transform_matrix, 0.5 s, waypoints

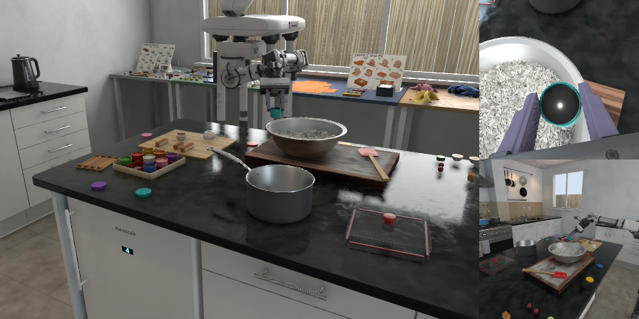R 714 455 206, 62 36 -70, 50 -87 0, 40. Base. Camera 2058 1049 557, -82 -45 -36, -49 87 0
matrix: 0.608 0.499 0.618 0.714 0.346 -0.867 0.359 0.455 0.715 -0.005 -0.699 0.206; gripper: 0.040
base: 0.000 0.000 0.000

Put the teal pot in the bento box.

matrix: 0.576 0.574 0.582 0.849 0.404 -0.819 0.408 0.313 0.711 0.000 -0.704 0.181; gripper: 0.036
